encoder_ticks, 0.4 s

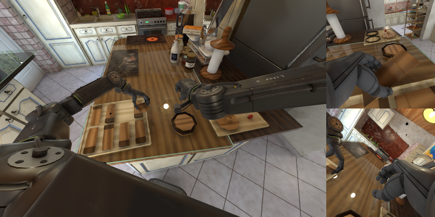R joints 119 21 -117 128 32 -56 108, 461 61 282, 32 23 -92, 80 46 39, 22, tips 13 22 104, 20 57 105, 5 57 105, -8 34 56, -18 33 50. L joints 41 58 -47 82 116 -72 -35, 473 263 112, -41 -38 -83, -63 77 -4, 49, tips 13 -7 105, 18 -69 105, 3 -69 105, -10 -71 102, -23 -65 92. Torso joints 868. Base. Head 18 52. Camera 126 25 611, 58 19 -79, 31 -95 0
3401,2290,713,3507,2412,1407,3277,22,13,22,104,20,57,105,5,57,105,-8,34,56,-18,33,50,2511,2709,1515,2980,3371,1227,1652,49,13,-7,105,18,-69,105,3,-69,105,-10,-71,102,-23,-65,92,868,0,0,2048,2252,2640

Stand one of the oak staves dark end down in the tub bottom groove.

3231,2211,689,3488,2094,1360,3326,24,13,21,104,20,57,105,5,58,105,-8,34,55,-18,33,50,2549,2597,1480,2934,3456,1208,1825,35,13,-19,104,18,-62,105,3,-65,104,-10,-69,102,-23,-65,92,869,0,0,2048,2251,2640
